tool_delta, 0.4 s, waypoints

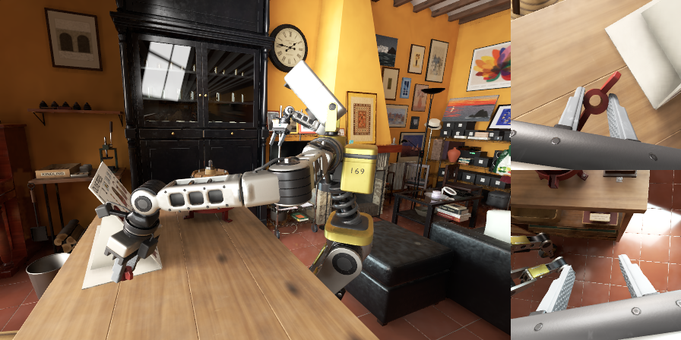R 121 118 1395, -37 88 -30, -63 0 78, 62. L -300 344 494, -41 90 11, 27 1 96, 31. Base. Camera 425, 0 20 98, 100 -2 0

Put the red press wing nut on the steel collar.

R500500500 L471623432487500527469 B500500500
